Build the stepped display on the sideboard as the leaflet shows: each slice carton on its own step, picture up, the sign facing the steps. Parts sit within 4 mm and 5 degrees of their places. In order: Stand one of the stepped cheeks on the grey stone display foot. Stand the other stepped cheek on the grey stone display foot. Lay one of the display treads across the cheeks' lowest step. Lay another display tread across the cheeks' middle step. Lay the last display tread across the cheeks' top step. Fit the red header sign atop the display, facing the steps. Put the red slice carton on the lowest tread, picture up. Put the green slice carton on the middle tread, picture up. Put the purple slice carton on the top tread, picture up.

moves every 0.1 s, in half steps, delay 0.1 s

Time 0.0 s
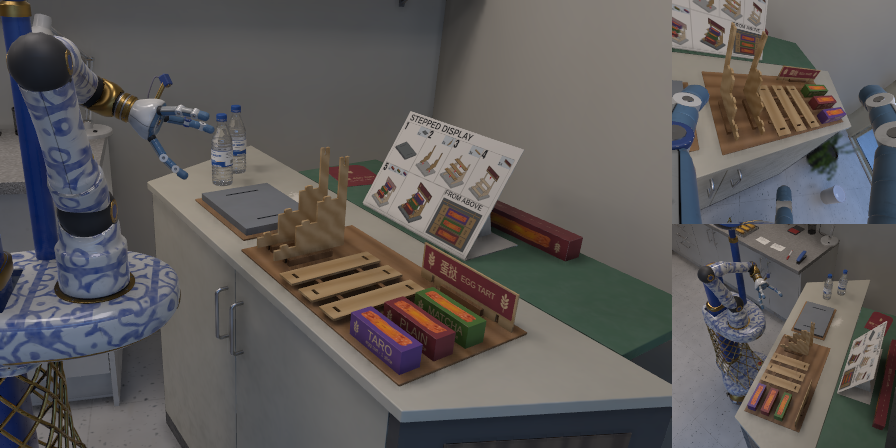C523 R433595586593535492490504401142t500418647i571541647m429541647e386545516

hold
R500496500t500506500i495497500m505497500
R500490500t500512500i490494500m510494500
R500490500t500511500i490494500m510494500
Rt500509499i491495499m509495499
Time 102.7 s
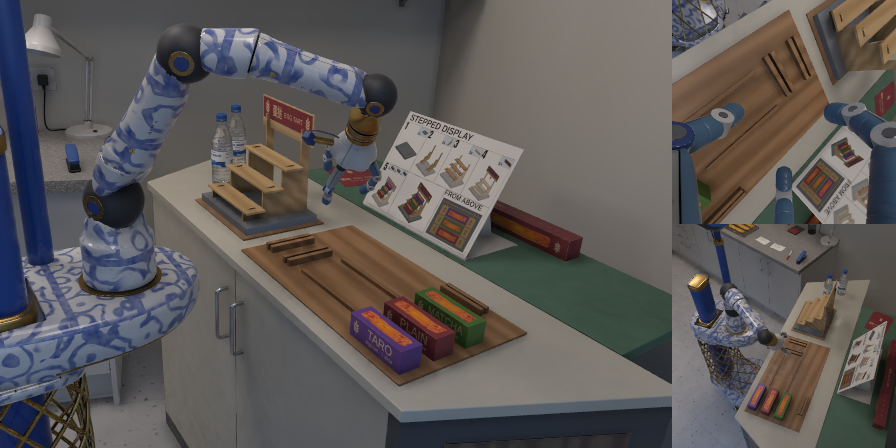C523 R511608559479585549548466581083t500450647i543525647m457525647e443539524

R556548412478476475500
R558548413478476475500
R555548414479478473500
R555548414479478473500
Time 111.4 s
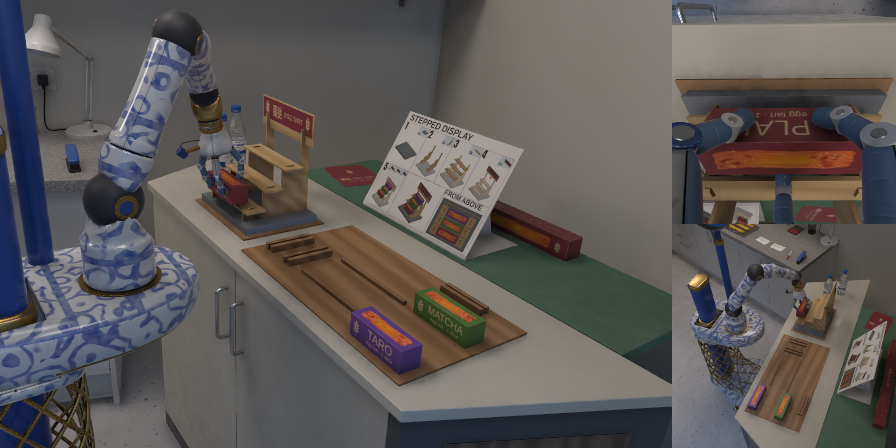C523 R435642648516598509494492599063t500461646i534518646m465520646e429539572

hold
R502500501
R503504503
R505506504499500502500
R505508504
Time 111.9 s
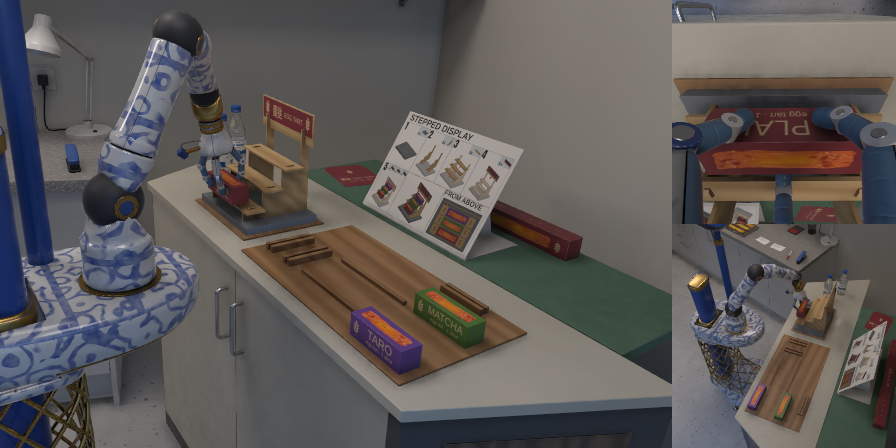C523 R435643648516598509494492599063t500461646i534518646m465520646e429539572

R504508501
R502508501
R500508500
R500508500
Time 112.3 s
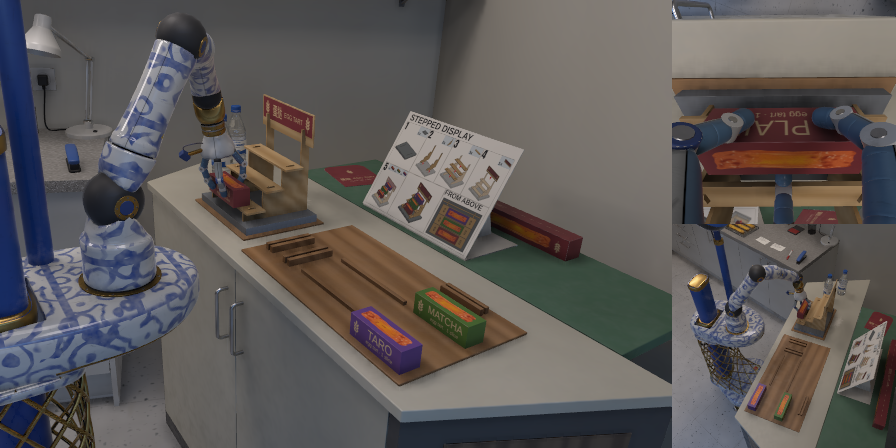C523 R436645649515599509494492600063t500461646i534518646m465520646e430540573

R500498500t500500501i500502500m501500501
Rt500500502i500504501
Ri500505501m503500501
Ri500505501m505499501
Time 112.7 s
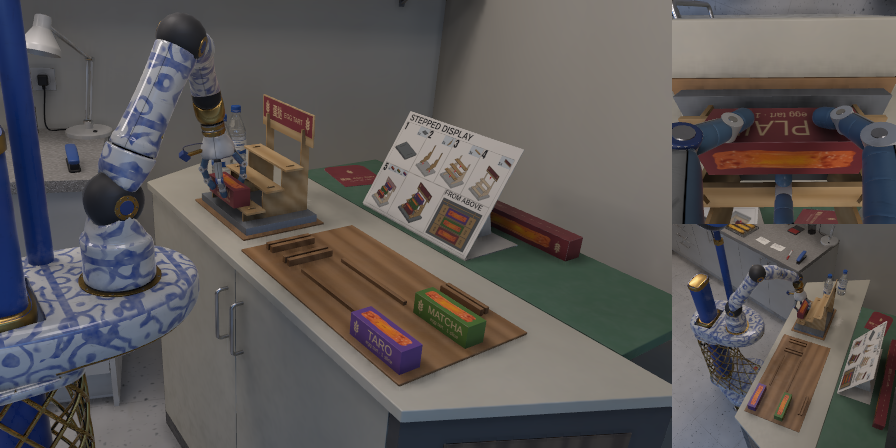C523 R436645649515598509494492600065t500460647i535519647m463521647e430540573

Ri499504500m508498500
Ri498503500m510496499
R500502500t500500499i498502499m507497498
Rt500500499i499500500m501499500
Rt500499500i501500500m498500500
Rt500498500i501501500m498501500
Rt500497501i502502500m498501500
Rt500497500i503502500m497502500
Rt500494500i505503500m495503500
Ri504502500m496502499
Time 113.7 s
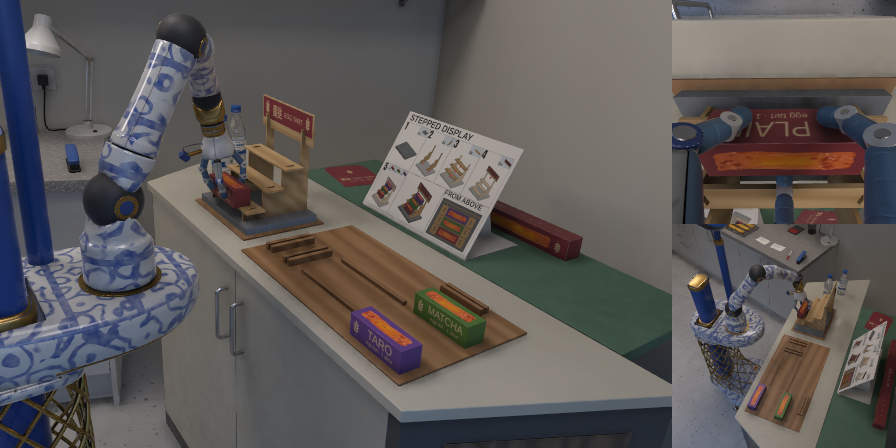C523 R436645649515598509494492600070t500458648i537522647m462522648e430540574

Rt500497500i501501500
hold
R500496500t500501499i499499500m497501499
R502488501
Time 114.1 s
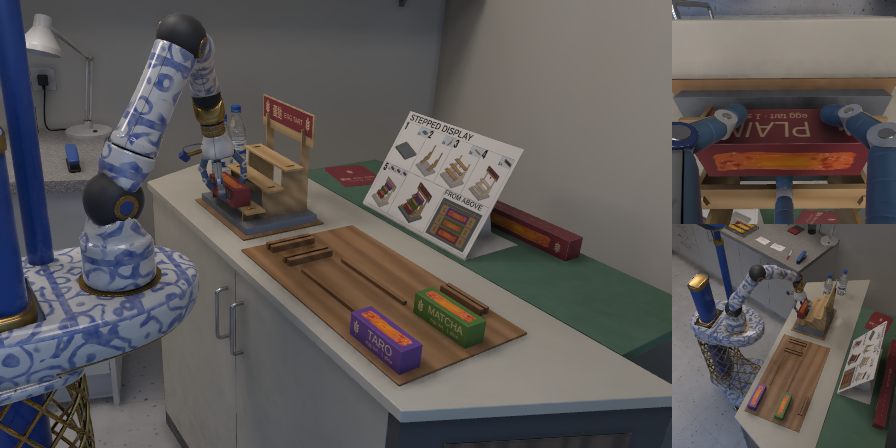C523 R436645649515598509494492600077t500453647i540524647m460523647e430540574

R502482501503500497500
R500484500507500490500m500499500
R498492499510498482500m502499500
R499498502514498475500m503499500
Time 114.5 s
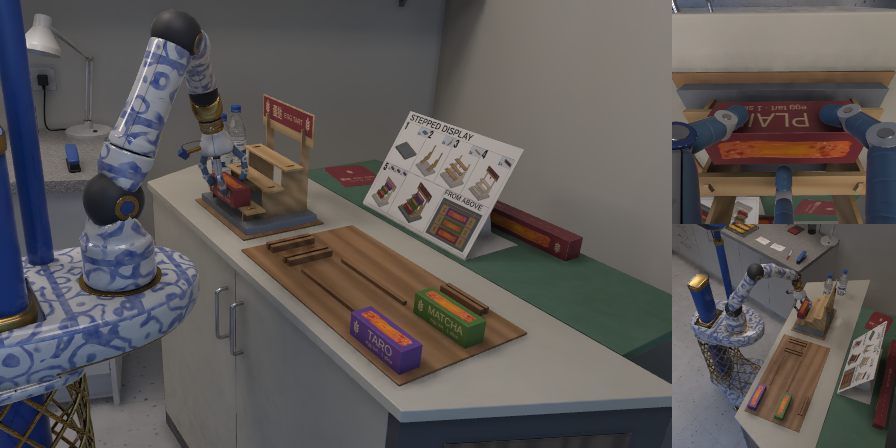C523 R437642649520597512493489599077t500454646i540523647m458524646e428538572

R503500503519500470500
R505502504519500470500
R507504504516500474500
R508504507512500481500
